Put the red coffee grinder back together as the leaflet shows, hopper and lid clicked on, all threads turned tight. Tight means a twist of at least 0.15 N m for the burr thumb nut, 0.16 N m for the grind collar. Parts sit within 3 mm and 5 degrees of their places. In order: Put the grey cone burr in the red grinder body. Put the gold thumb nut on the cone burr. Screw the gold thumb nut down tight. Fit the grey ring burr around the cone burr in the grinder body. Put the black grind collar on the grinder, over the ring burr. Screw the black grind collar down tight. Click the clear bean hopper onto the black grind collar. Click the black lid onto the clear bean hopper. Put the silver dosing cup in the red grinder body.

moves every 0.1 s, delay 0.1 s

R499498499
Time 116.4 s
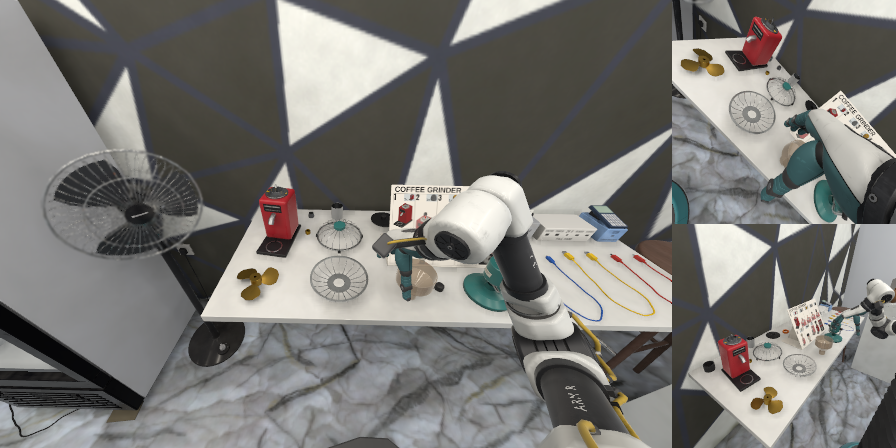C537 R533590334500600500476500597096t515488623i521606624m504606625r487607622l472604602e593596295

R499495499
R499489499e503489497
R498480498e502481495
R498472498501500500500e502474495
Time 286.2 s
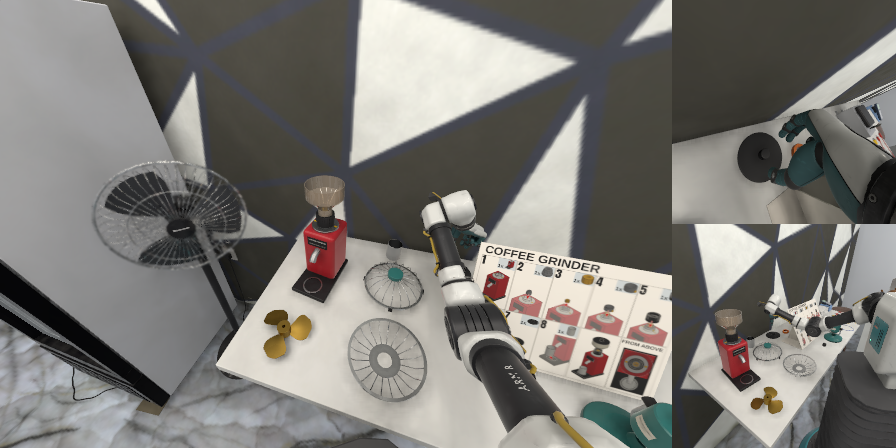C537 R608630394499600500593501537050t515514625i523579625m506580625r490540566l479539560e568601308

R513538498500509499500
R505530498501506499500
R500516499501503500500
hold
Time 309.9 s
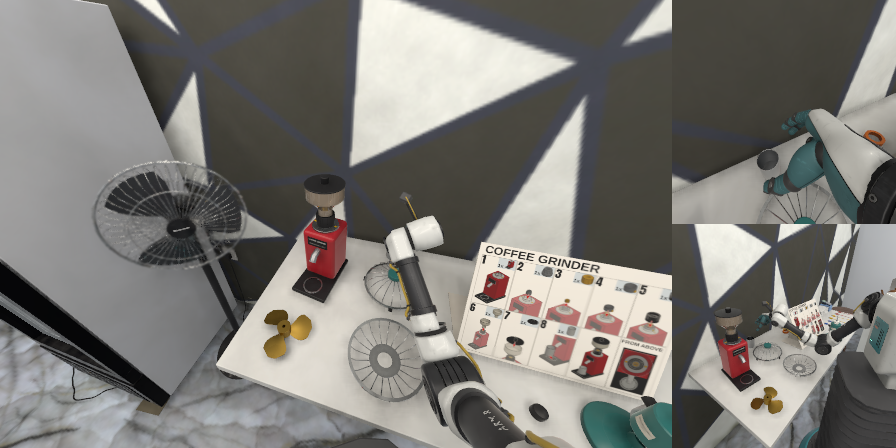C537 R564621402470575559588497548085t515497624i524597625m506597625r490540566l478539560e558622288

R506540507504508505500
R498530508503505503500
R495515506
R497504502501501500500
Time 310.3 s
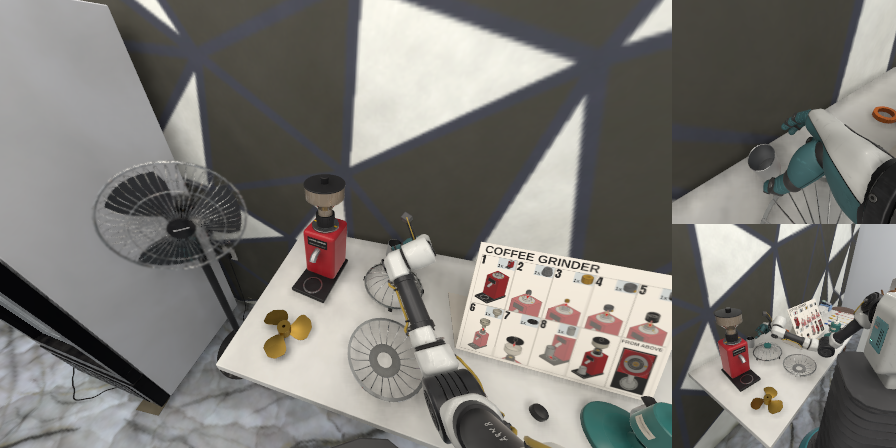C537 R565634405471571564591500541085t515497624i524597625m506597625r490540566l478539560e557624286

hold
hold
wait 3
R500497500
hold
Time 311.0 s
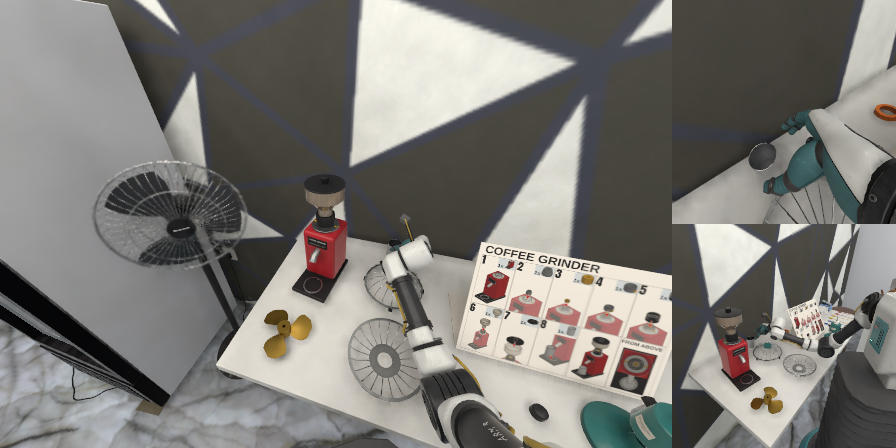C537 R565634405472571565591500541085t515497624i524597625m506597625r490540566l478539560e556624286

hold
hold
R497503503t500505500i500495500m500495500
R495509507
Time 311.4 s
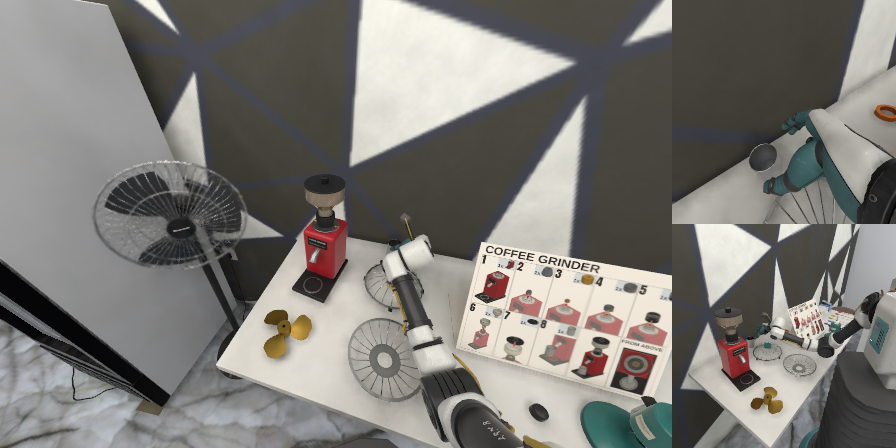C537 R565635406472571565591500541082t515498624i524595626m506596625r490540566l478539560e555624287

R493512510500501501500t500505500i500496500m500495500
R493513511t500504500i500495500m500495500
R493512512500500500500t500504500m500495500
R494512511t500504500i500495500m500495500
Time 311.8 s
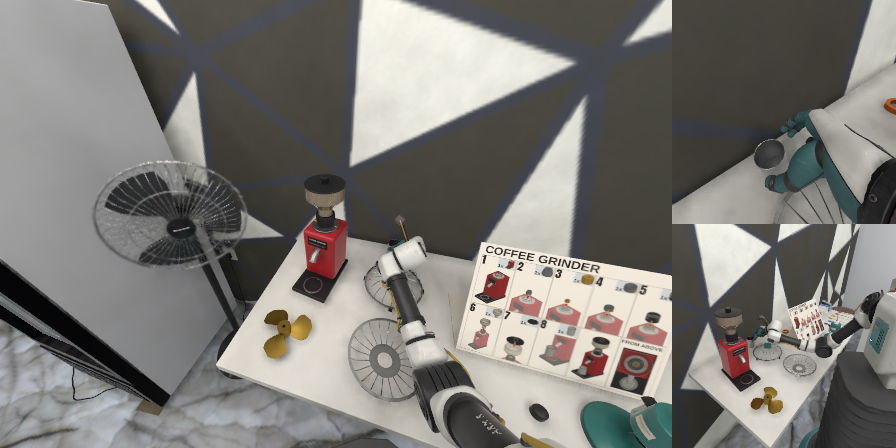C537 R563641411471571565592500540069t515504624i524589625m506588625r490540566l478539560e552622290

R494511511t500504500i500495500m500495500
R494510509t500504500i500495500m500495500
R496505505t500504500i500495500m501495500
Rt500504500i500495500m501495500
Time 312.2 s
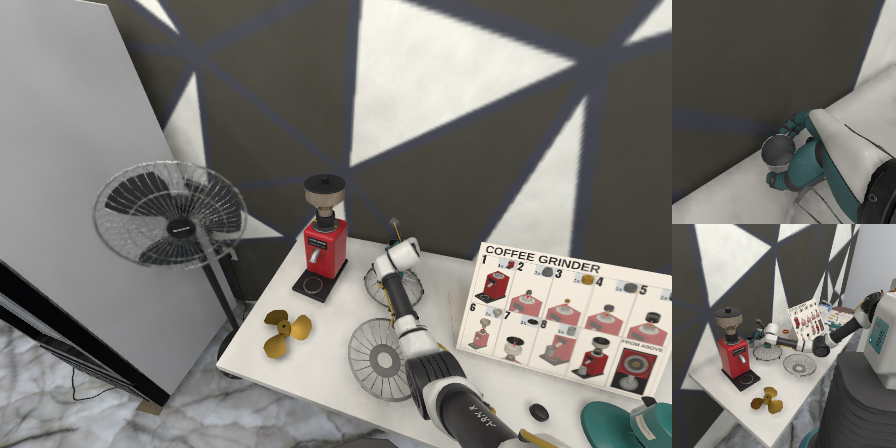C537 R561645415471571565592500540060t515509624i524583625m506583625r490540566l478539560e549621293

Rt500504500i500495500m500495500
Rt500504500i500495500m500495500
Rt500504500i500495500m500495500
Rt500499500i500495500m500500499
Rt500503500i500499500m500499500
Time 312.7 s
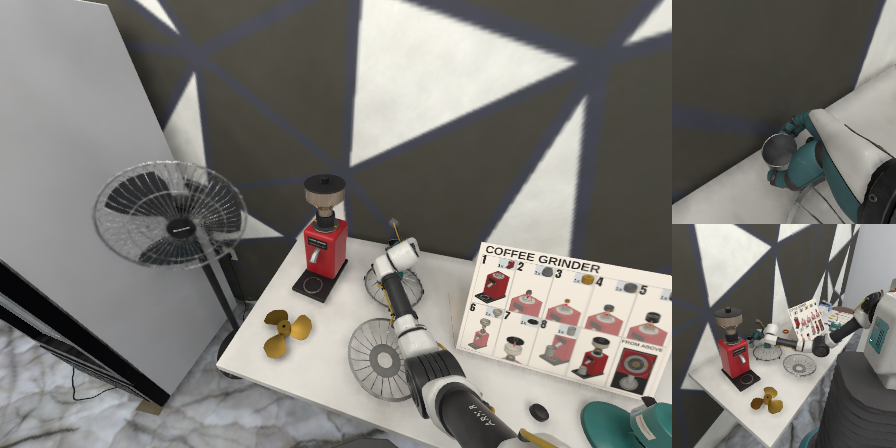C537 R561645415471571565592500540051t515511625i524576626m507577626r490540566l478539560e549620293

R499498499t501509499i500498499m500497499r500500498l501501498
Rt501514499i499496499m500494499r500500497
Rr500500497l501500497
Rt500513499i499494500m500493499r500500497l500500497
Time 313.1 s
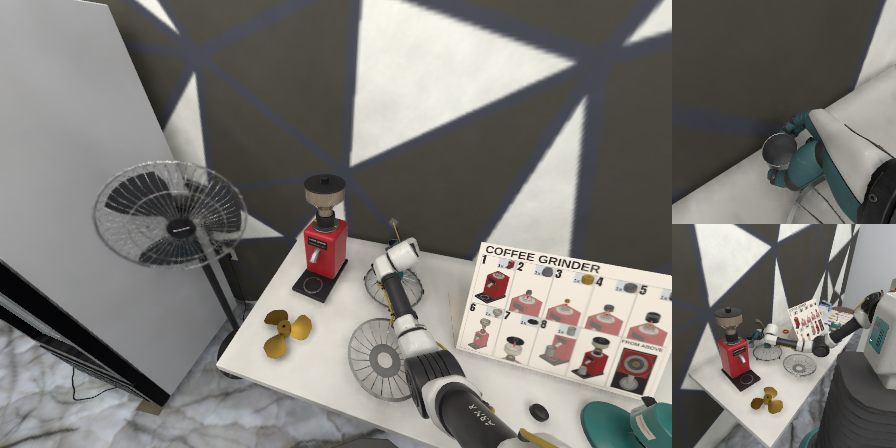C537 R561645415472571565592500540049t515513624i523577625m507577625r490540563l479540557e549620293

Rt500512499r500500497
Rr500500497l500500498
R499492498500501500500i500494499r500500497l501501498
R499481497500504500500
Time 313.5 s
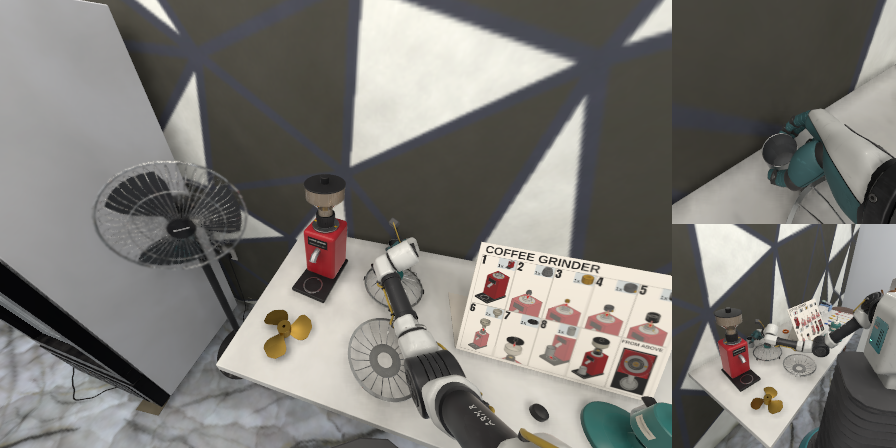C537 R561645415472571565592500540049t515513625i524576626m507577626r490540560l479540554e549620293

R498469492500508500500r500501498l500501498
R496461485500513499500
R494461478499516499500
R493465474499518499500r499501498l500501499
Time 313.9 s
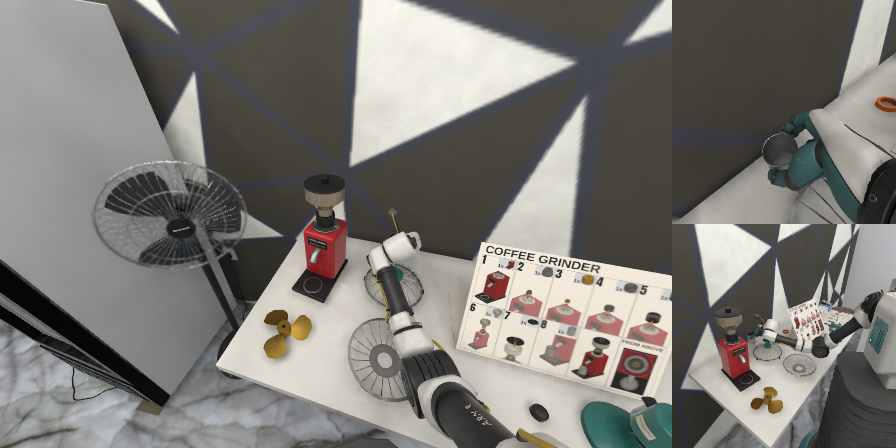C537 R560634411481571568596500528049t515513625i524576626m507577626r491541558l479541552e546620293

R493472473500519499500
R493477472500519499500
R493480472500518500500r500502499l500500499
R493481472500518500500
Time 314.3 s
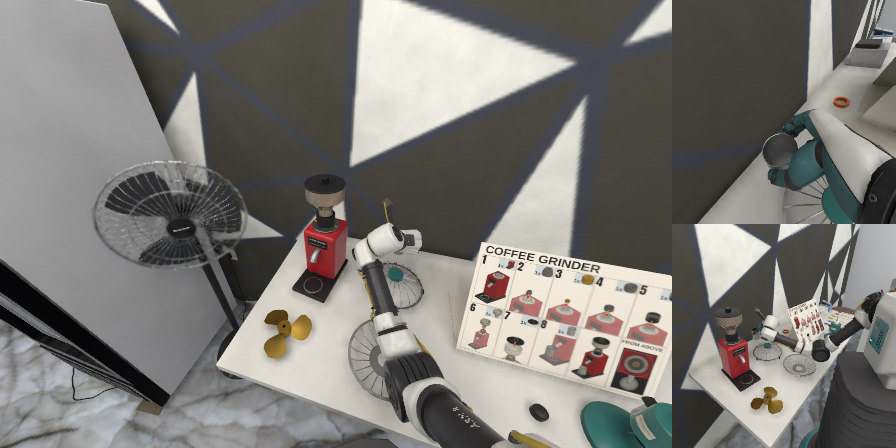C537 R558623399501572570600499500049t515513625i524576626m507577626r490542556l478542551e537621292

R493483471500519500500
R493485470500519499500
R493486469500519500500
R493488468500518500500
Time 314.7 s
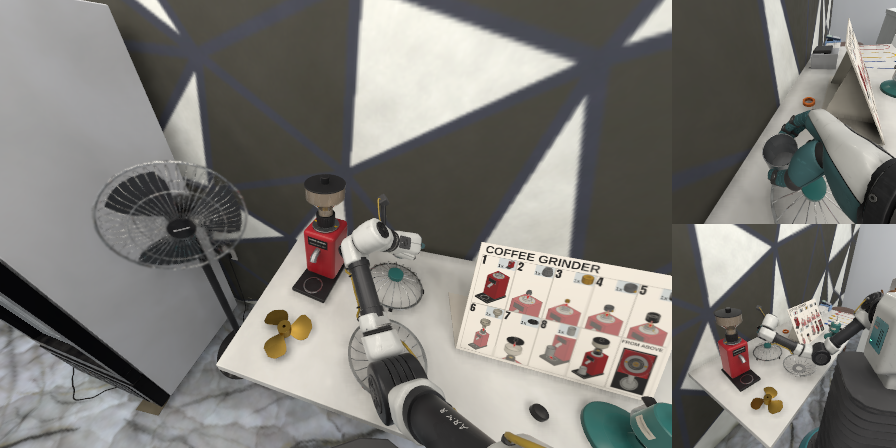C537 R557617387519571567597499474049t515513625i524576625m507577626r490543556l478542551e529620291

R492488465500518500500
R492490462500519500500
R492493460501518500500
R492498460501516500500
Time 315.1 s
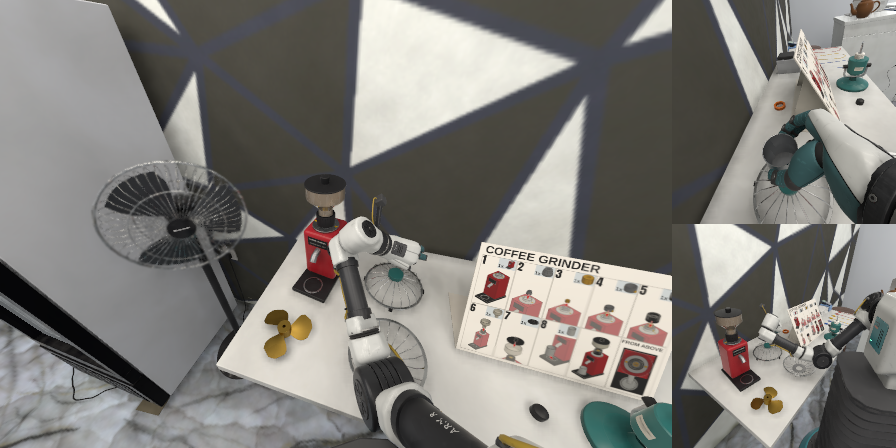C537 R555613373535571561587500451049t515513625i524576625m507577626r490543556l478542551e523620288

R494500468500511500500
R496500482t502513499m499493498
R499499495
hold
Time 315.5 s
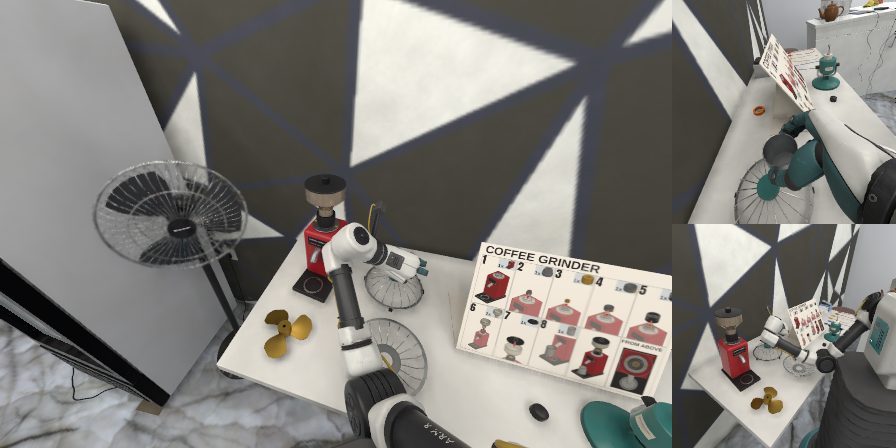C537 R554614365540571558582500443048t515513625i524576625m506577625r490543556l478542551e520622285

hold
hold
B498506505
B494517515
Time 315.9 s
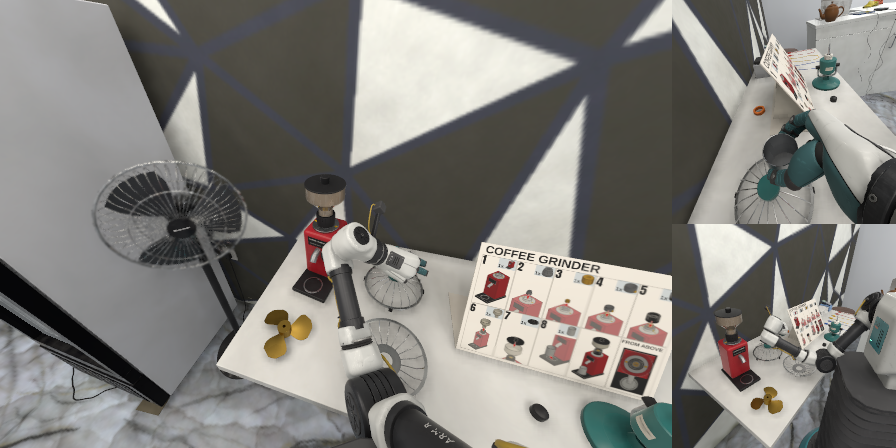C537 R554614365540571558582500443048t516513625i524575625m506577625r490543556l478542551e520622285

B489529526
R494496496t500513498 B486539535
B483546541
B481552546
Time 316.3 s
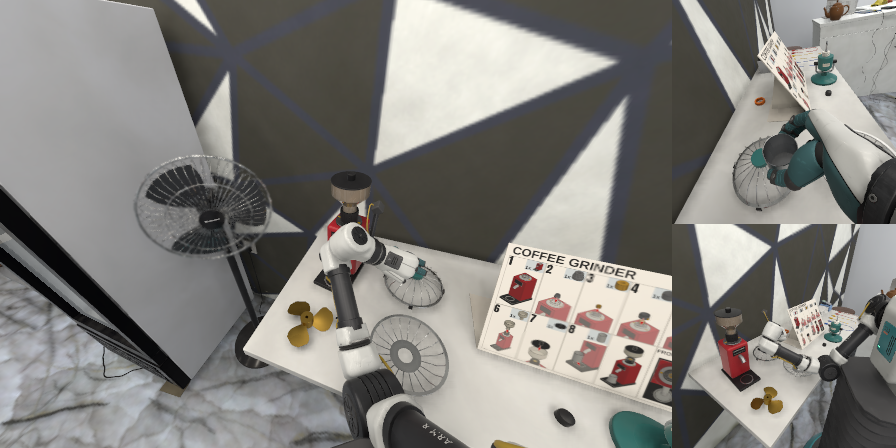C537 R552614364540571558582500443048t516513624i524576625m506577625r490543556l478542551e519622284

B480552547
B481550545
B483544540
Rt499512499i499495499m501493498 B487535532
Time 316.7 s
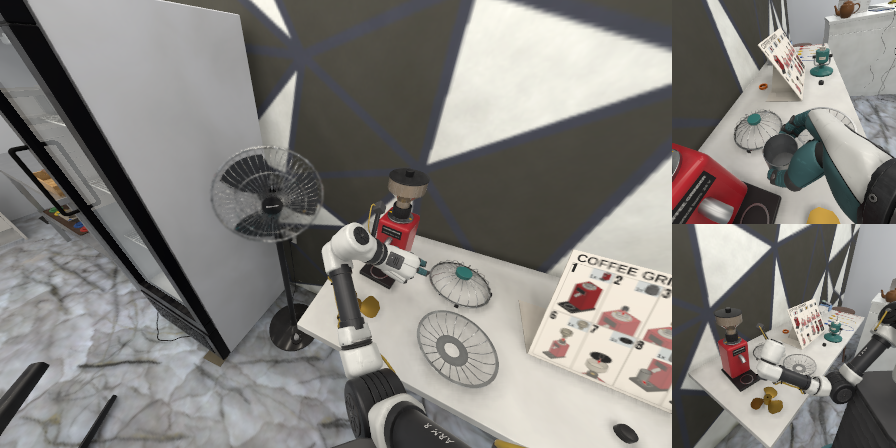C537 R554614365541571558582500443048t515513624i524575625m506577625r490543556l478542551e524622286

B491525523
B495513512
hold
hold
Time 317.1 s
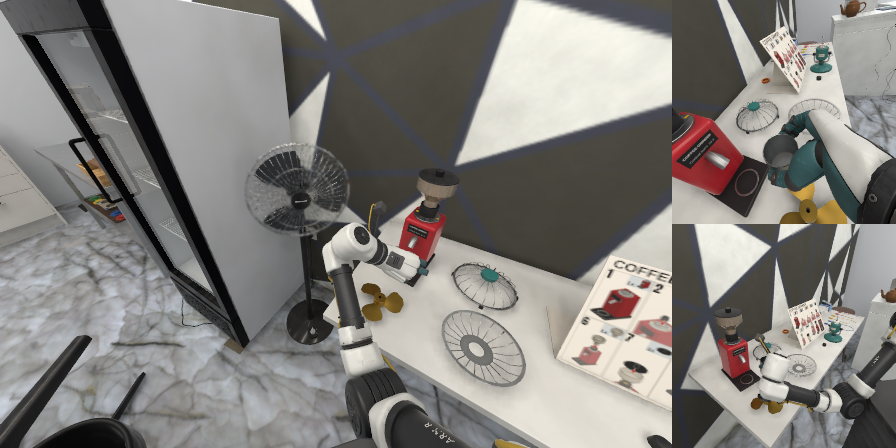C536 R554614365541571558582499443048t514512624i524575625m507576625r490543556l478542551e522622286

hold
hold
R496497497501500500500
R497497497
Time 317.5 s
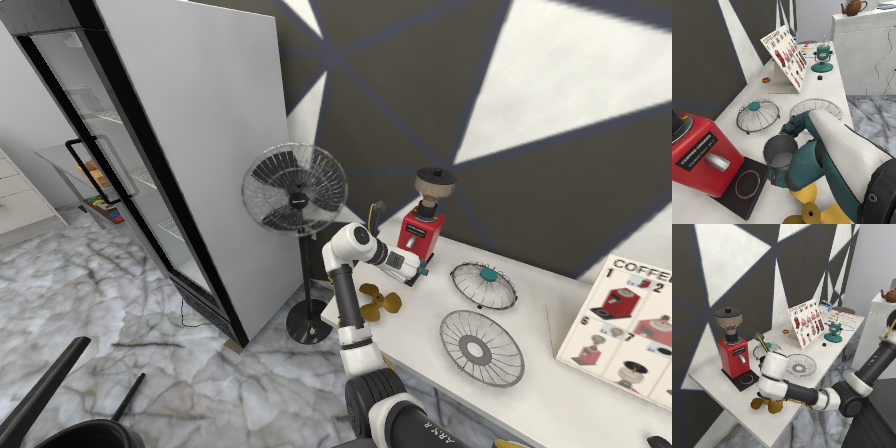C537 R553614365540571558582500443048t514512624i524575625m507576625r490543556l478542551e520622285

hold
Rt502513499
hold
hold
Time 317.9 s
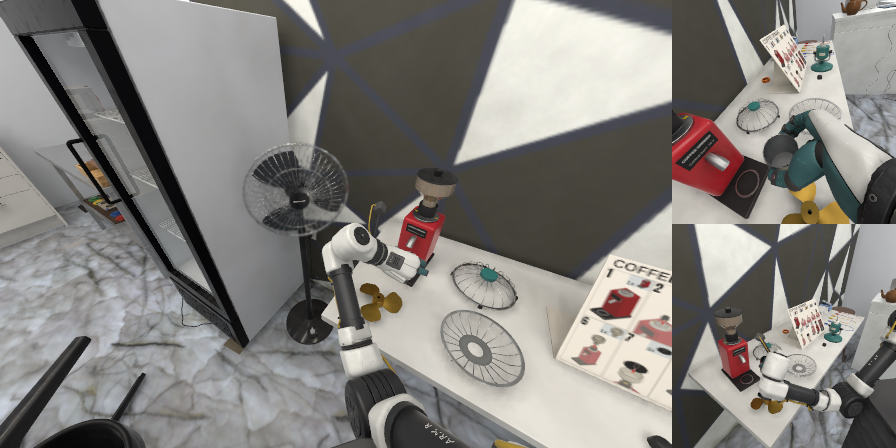C537 R554614365540571558582500443048t515512624i524575625m507576625r490543556l478542551e520622285

R505503502500495497500
R511510506500490495500
R518518512500489494500
R520522517501492496500
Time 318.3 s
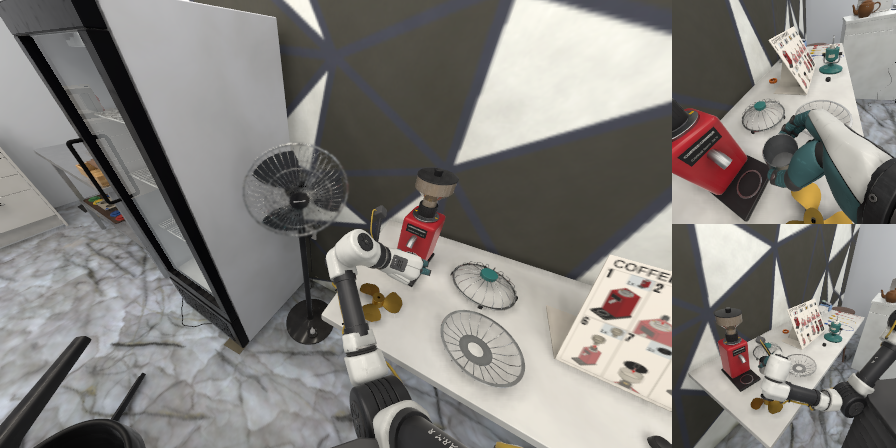C537 R558618368538569562587496451048t515512624i524575625m507576625r490543556l478542551e525625282

R515527523501500500500
R506528525501507504500
R493528523501511505500
R484527519500510504500
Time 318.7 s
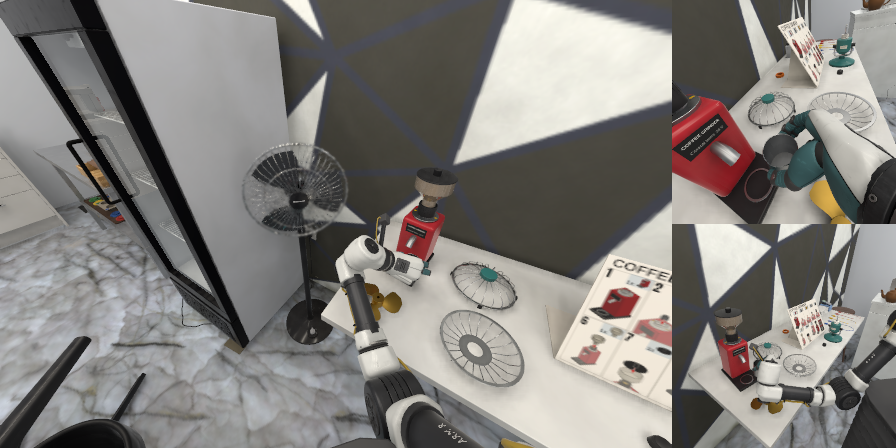C537 R561630378540569560584499446048t515512624i524575625m507576625r490543556l478542551e528623288

R482522513499505503500
R485516509
R492508504
hold
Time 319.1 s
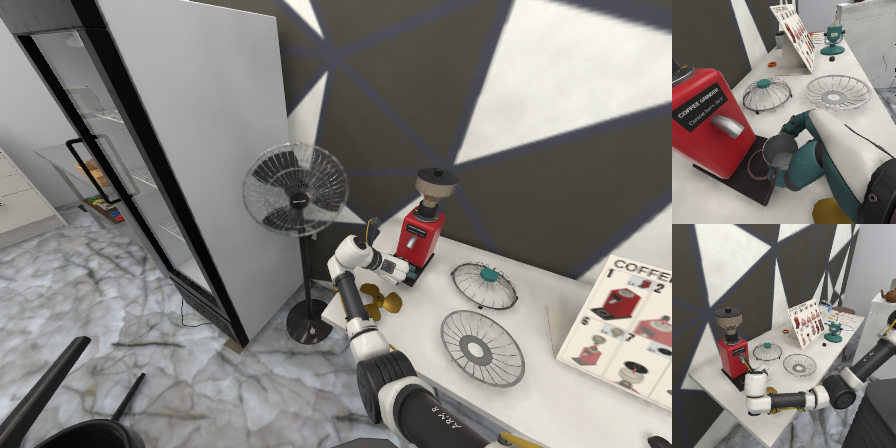C537 R556638382541571558582500442048t515512624i524575625m507576625r490543556l478542551e525619292

R499498499
hold
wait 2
R504498504
R508498509
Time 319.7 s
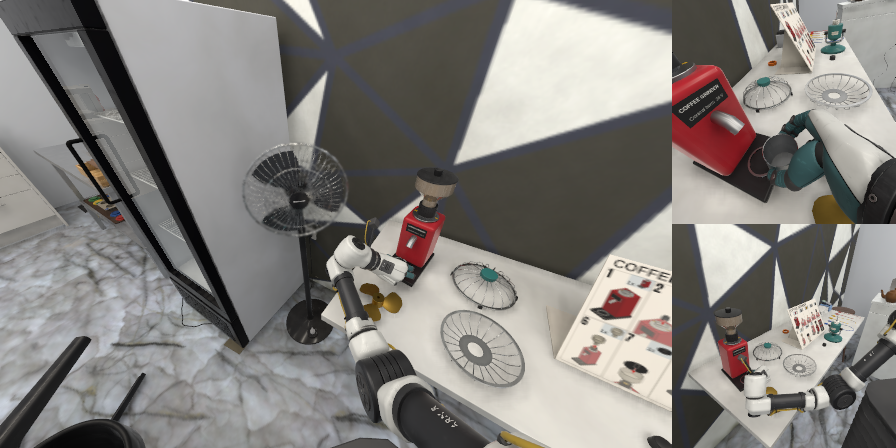C537 R555638382540571558582500443048t515512624i524575625m507576625r490543556l478542551e525619292

R512498514
R512498516
R512498515500500499500t500513499
R511498514
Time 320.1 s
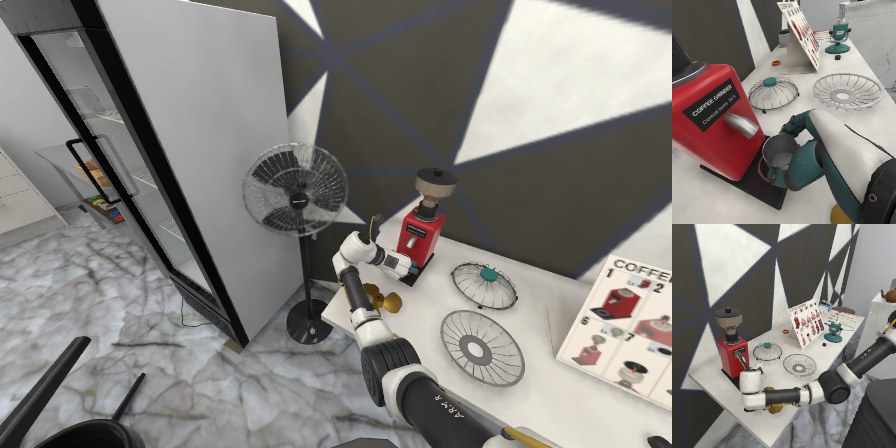C537 R560638388540571558582500442048t515512624i524575625m507576625r490543556l478542551e528616296

R509498511
R507498508
R503499504
R500501500
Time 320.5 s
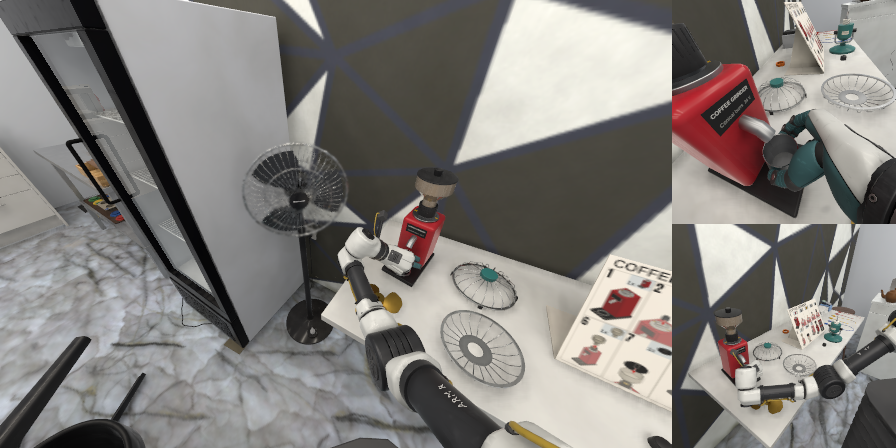C537 R564639393541571558582500443048t515512624i524575625m507576625r490543556l478542551e530612301

R499502499
R499502498
R499503498
R499502499
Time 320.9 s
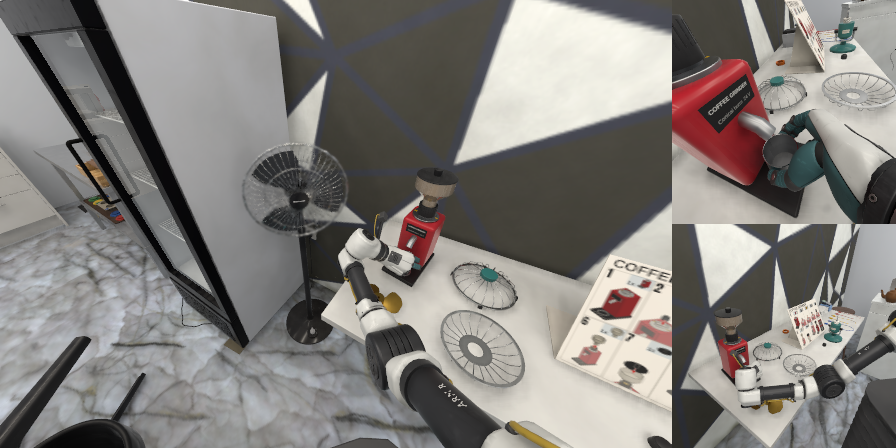C537 R564640393541570558582500443048t515512624i524575625m507576625r490543556l478542551e530612301

R499501499
hold
hold
hold
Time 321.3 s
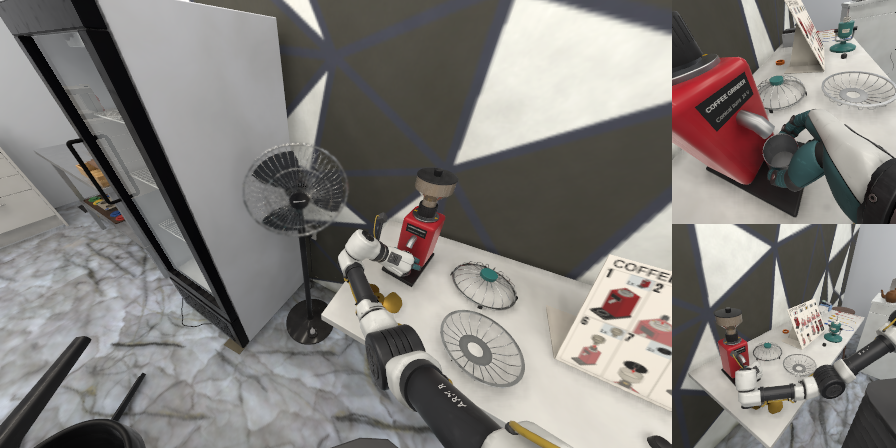C537 R564641393541570558582500443048t515512624i524575625m507576625r490543556l478542551e530612302

R500498499
R500497499
R501497498
hold
hold
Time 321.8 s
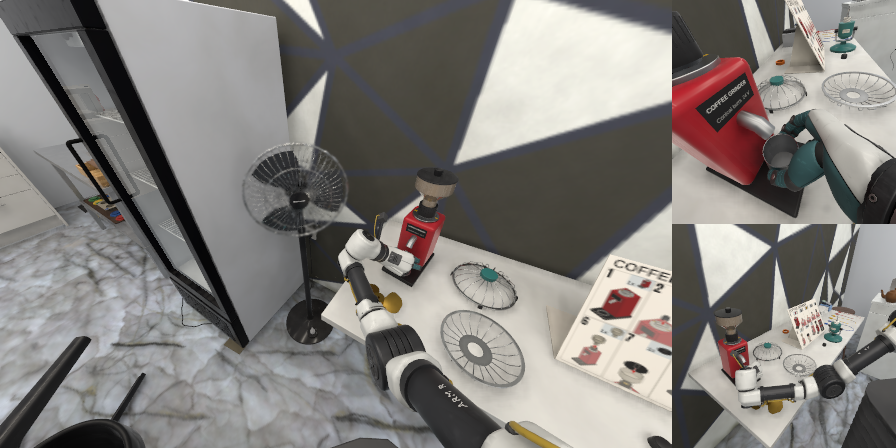C537 R564640393541571558582500443048t515512624i524575625m507576625r490543556l478542551e530612301

R500499498
R500500498
hold
hold
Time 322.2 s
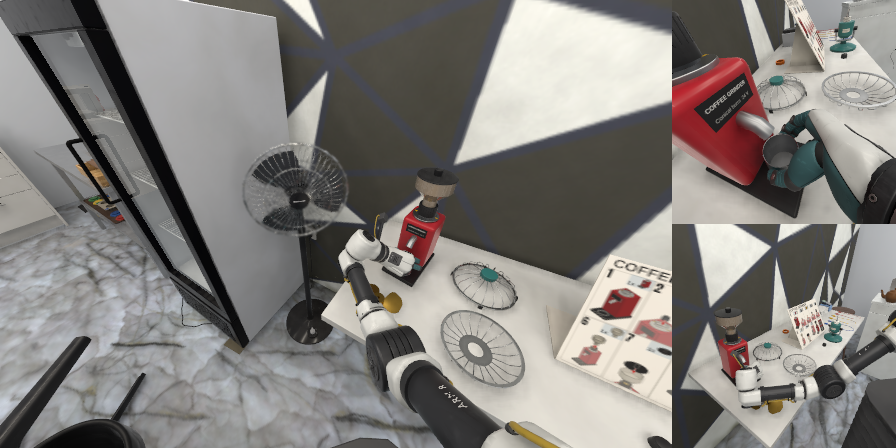C537 R564640393541570558582500443048t516512625i524575625m507576625r490543556l478542551e530612301

R500498499
R500497499
hold
R500497500
R500498500
